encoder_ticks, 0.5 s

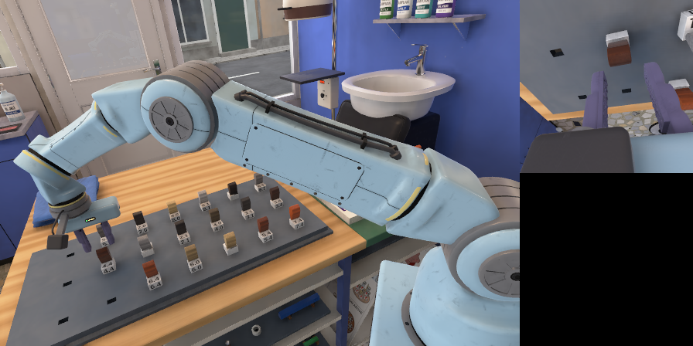R joints -8 60 -2 54 -19 77 24, 738 88 99, 1 0 -100, -64 -77 -1, 34. Torso joints 572. Base. Camera 178 362 495, 41 -78 -48, -91 -41 -10
1953,2735,2020,2665,1832,2921,2326,34,572,0,0,2048

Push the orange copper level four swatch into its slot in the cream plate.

1955,2780,2025,2684,1856,2843,2348,34,572,0,0,2048
